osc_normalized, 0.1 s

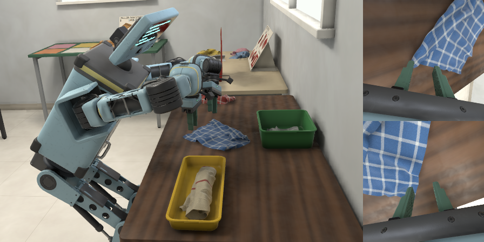R 432 -72 83, 0 0 -100, -23 -97 0, 38. L 501 171 61, 0 -51 -86, -37 -80 47, 38. Base. Camera 583 -1496 645, -13 93 -35, 99 11 -6

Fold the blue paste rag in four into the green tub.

[0.046, -0.038, 0.003, 0.013, -0.006, 0.100, 0.31, -0.015, -0.005, 0.032, 0.055, 0.031, 0.054, 0.31, 0.000, 0.000, 0.000]
